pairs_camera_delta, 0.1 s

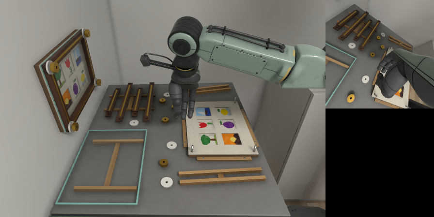R 47 25 700, -3 96 27, 17 -26 95, 21, tips 22 48 129, 27 88 150, 5 88 150, -16 92 145. Base. Camera 1306, -4 -81 -58

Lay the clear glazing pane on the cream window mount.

position x=-22 y=+10 z=-13 rotation rx=-3.4 ry=+12.3 rz=+10.2 thumb thumb_x=+0 thumb_y=+0 thumb_z=+0 index index_x=+0 index_y=+0 index_z=+0 middle middle_x=+0 middle_y=+0 middle_z=+0 ring ring_x=+0 ring_y=-1 ring_z=+0 | base forward=+0 left=+0 turn_left=+0.0
